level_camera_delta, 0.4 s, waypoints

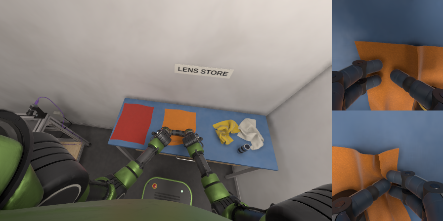R 145 962 319, 0 100 0, -16 0 -99, 0, tips 0 -5 143, 12 7 145, -12 7 145. L -8 963 333, 0 100 0, 16 0 99, 10, tips 0 12 141, 12 -15 144, -12 -15 144. Base. Camera 1818, 0 86 51, 100 0 0

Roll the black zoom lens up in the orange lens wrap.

R500500500t500512494i500491496m500490496 L501500503500500500515t500508504i500495503m500496502 B501501500
